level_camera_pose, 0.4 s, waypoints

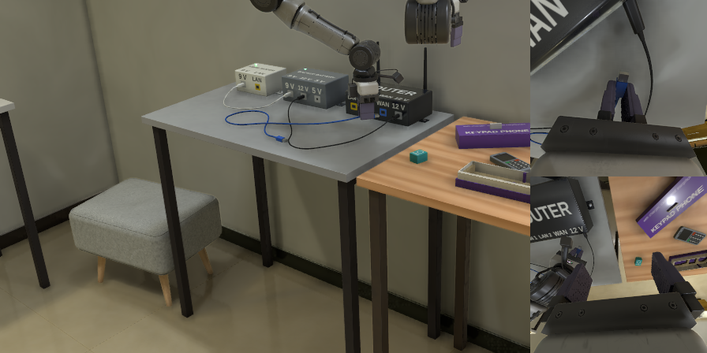R 420 473 1879, 0 100 0, 73 0 -68, 94. L 233 691 1950, -1 100 -1, 10 -1 -100, 13. Base. Camera 741, -3 40 91, 100 8 0
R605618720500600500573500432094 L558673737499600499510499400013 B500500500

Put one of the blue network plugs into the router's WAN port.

L562675741499600499560500420000
